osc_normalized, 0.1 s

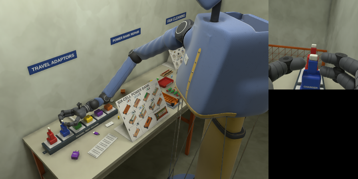R 903 -203 152, 81 59 -1, 59 -80 4, 28, tips 0 -27 159, 15 24 160, -15 24 160. Base. Camera 648 1022 1134, -15 -83 -54, -98 19 -1

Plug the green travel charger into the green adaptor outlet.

[0.000, 0.000, 0.000, 0.000, 0.000, 0.000, 0.59, 0.000, 0.000, 0.000, 0.000, 0.000, 0.000, 0.000, 0.000, 0.000, 0.000, 0.000, 0.000]
